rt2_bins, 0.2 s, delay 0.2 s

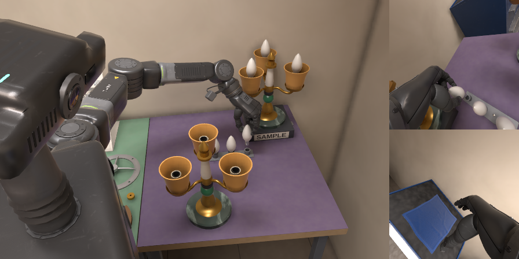R 340 -517 510, 0 0 -100, 100 0 0, 96, tips 15 -12 123, 21 106 124, 4 106 125, -13 107 122, -28 104 102. L 516 432 117, 0 0 -100, -61 79 0, 14, tips 15 -26 124, 15 -66 126, 6 -44 68, -10 -41 61, -21 -40 55. Base. Camera 91 -308 811, 24 74 -62, 93 -37 -8

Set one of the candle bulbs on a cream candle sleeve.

0 128 128 128 128 128 128 0 128 128 128 128 128 128 128 128 128 128 128 128 128 128 128 113 107 151 127 128 99 255 127 127 128 128 129 128 128 128 128 128 128 128 128 128 127 128 128 128
